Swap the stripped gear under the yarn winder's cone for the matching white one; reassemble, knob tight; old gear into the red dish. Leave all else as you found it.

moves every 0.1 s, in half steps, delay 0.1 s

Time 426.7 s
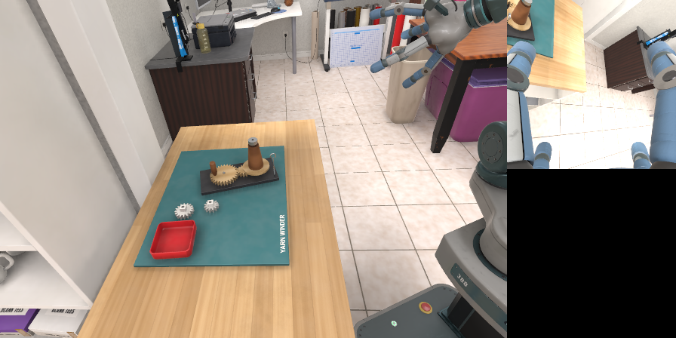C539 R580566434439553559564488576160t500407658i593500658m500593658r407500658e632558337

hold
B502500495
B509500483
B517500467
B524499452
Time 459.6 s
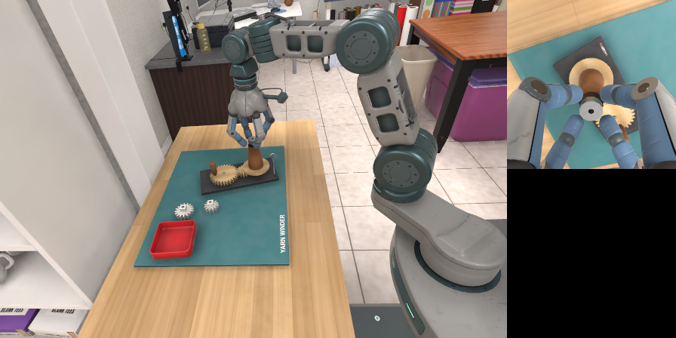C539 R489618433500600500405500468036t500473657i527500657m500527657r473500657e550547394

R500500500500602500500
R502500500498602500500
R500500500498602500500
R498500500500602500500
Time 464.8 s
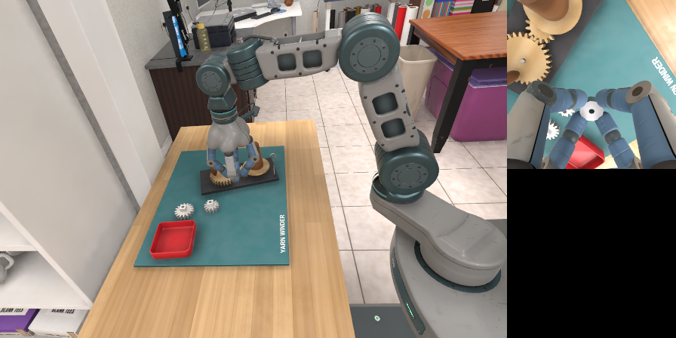C539 R475625396500600500501500400021t500480656i520500656m500520656r480500657e544547382

R469564416i482499490r519499489
R473570426i482499490r519499489
R482568448
R489560471
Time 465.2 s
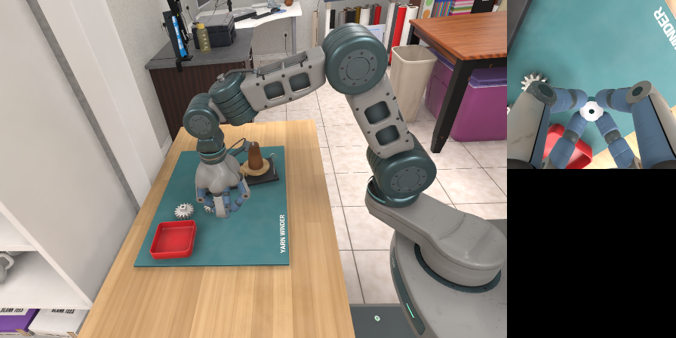C539 R469639379501600501499501400020t500480656i520500656m500520656r481500656e535550376

R495544486
R499530496t500508496i486499493m500487493r515499493e494512507
R502516500t500503499i495500498m500495498r505500498e500508508
Rt500499500i501500500m500501500r499500500
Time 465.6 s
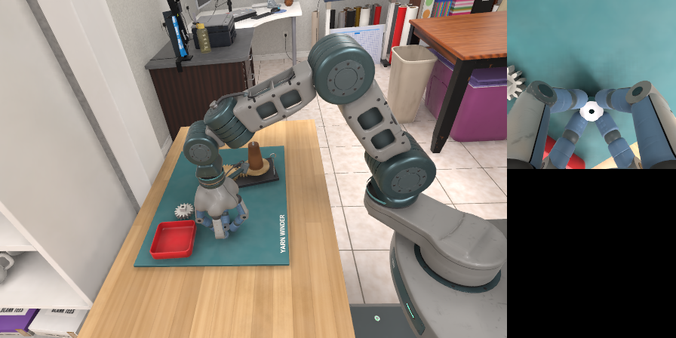C539 R468648376501600500499500400021t500480656i520500656m500520656r480500656e533552376

Rt500497500i503500500m500503500r497500500
Rt500495500i505500500m500505500r495500500
Rt500493500i507500500m500507500r493500500
Ri507500501m500506501r492500501
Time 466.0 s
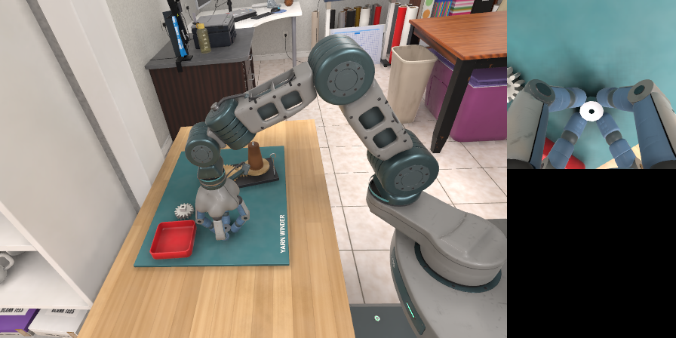C539 R468648376500600500499500400026t500477656i523500657m500523656r478500657e533552376

Rt500497501i507500501m500505501r492500501
Rt500499501i506500501m500504501r493500501
Rm500504501
Ri503500501m500503501
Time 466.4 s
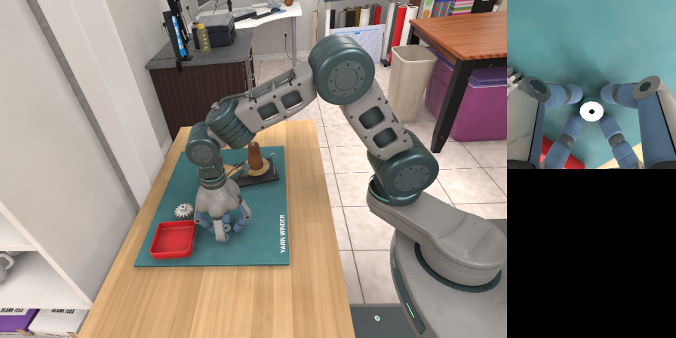C539 R468648376500600500499500400038t500472657i530500657m500529657r470500657e533552377

Rt500502499i498500499m500498499r502500499
Rt500507497i489500496m500490496r511500496
R500498500t500511495i482500493m500482493r519500493
R500482500t500512495i480500492m500481492r520500492
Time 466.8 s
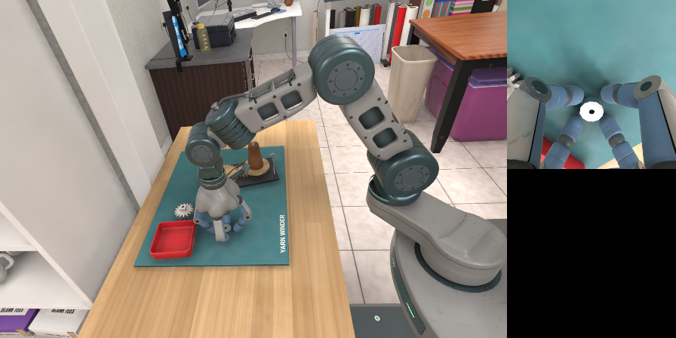C539 R468648376500600500499500400025t500478655i523500654m500522654r477500654e533552376

R500462502t500507497i487500494m500487494r513500494
R506440518500502500500t500501499i495500498m500495498r505500498
R512424536500504500500t500492502i507500502m500507502r493500502
R521422557t500486503i515500504m500515504r486500504
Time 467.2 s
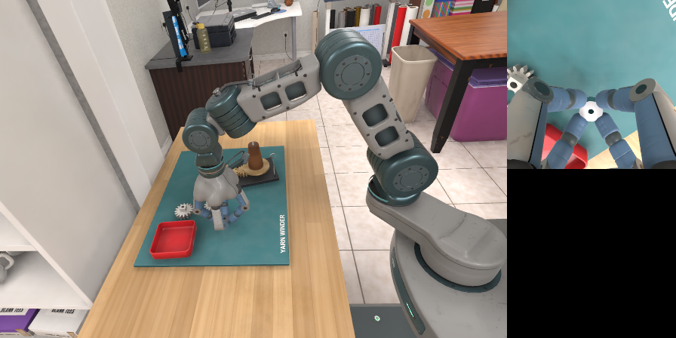C539 R469639379500600500499500400022t500479654i520500654m500520654r479500654e536550377

R528430571500504500500t500486503i516500504m500516504r484500504
R532440582t500491502r489500503
R532446588498504500500t500497501i505500501m500505501r495500501
R534450590
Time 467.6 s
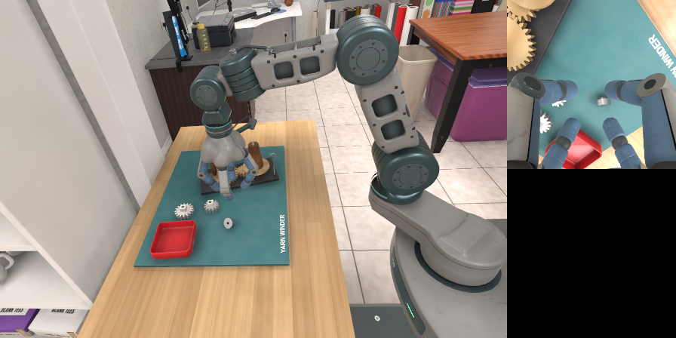C539 R476623396499600500496500400052t500464658i536500658m500535658r465500658e546546384

R535456593500504498500
R535462593
R535466595500504500500
R536474597500504500500
